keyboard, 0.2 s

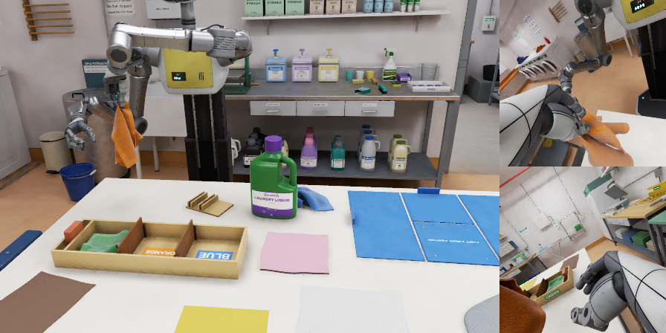R -665 533 1546, 73 42 -53, -59 0 -81, 31, tips 15 27 134, 25 74 135, 6 75 135, -11 75 132. L -470 364 1436, 0 100 -2, 60 -2 -80, 2, tips 20 -57 132, 25 -75 136, 6 -75 134, -11 -71 131. Base. Camera 746, -1 40 92, 100 4 0

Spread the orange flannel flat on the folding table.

L> x2
